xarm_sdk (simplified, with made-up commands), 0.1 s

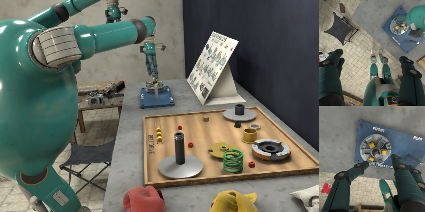R 575 10 108, -5 -3 -100, -39 -92 5, 69, tips 0 -15 146, 12 54 155, -12 87 138. L 488 148 284, 0 0 -100, 0 -100 0, 126, tips 0 75 145, 12 -74 147, -12 -74 147. Base. Camera -317 -1100 441, 60 72 -34, 75 -66 -7
right.set_servo_cartesian([574.9, 9.7, 107.7, 177.1, 2.1, -23.1])
right.set_gripper_position(462)
right.move_thumb(0.0, -15.1, 145.7)
right.move_index(11.5, 53.7, 155.2)
right.move_middle(-11.5, 87.3, 138.3)
left.set_servo_cartesian([488.1, 148.4, 283.7, 180.0, 0.1, 0.0])
left.set_gripper_position(850)
left.move_thumb(0.0, 75.1, 145.4)
left.move_index(11.5, -74.0, 146.6)
left.move_middle(-11.5, -74.0, 146.6)
base.move(0.0, 0.0, 0.0)

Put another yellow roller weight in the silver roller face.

right.set_servo_cartesian([573.9, 8.7, 108.7, 177.1, 2.0, -23.1])
right.set_gripper_position(472)
right.move_thumb(0.0, -15.4, 145.8)
right.move_index(11.5, 47.7, 156.2)
right.move_middle(-11.5, 97.3, 133.3)
left.set_servo_cartesian([488.0, 148.4, 283.9, 180.0, 0.1, 0.0])
base.move(0.0, -0.2, 0.0)
